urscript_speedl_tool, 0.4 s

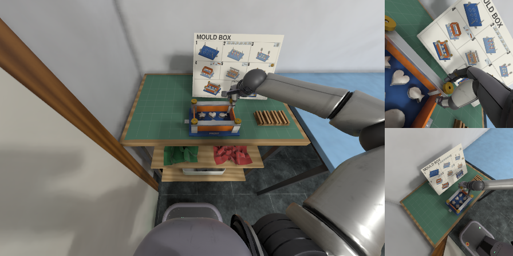R 181 414 444, 0 100 -1, 2 1 100, 38, tips 13 15 105, 20 64 105, 6 69 106, -8 33 55. Base. Head 0 54. Camera 1278, 0 81 58, 100 0 0

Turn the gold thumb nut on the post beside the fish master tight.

speedl(in_tool([-0.048, -0.050, 0.000, 0.00, 0.00, 0.00]), a=5)
rq_move(141)
set_thumb([0.000, 0.000, 0.000])
set_index([0.000, 0.000, 0.000])
set_middle([-0.002, -0.010, -0.002])
set_ring([0.000, 0.000, 0.000])
set_base([0.000, 0.000, 0.000])
set_head([0.00, 0.00])
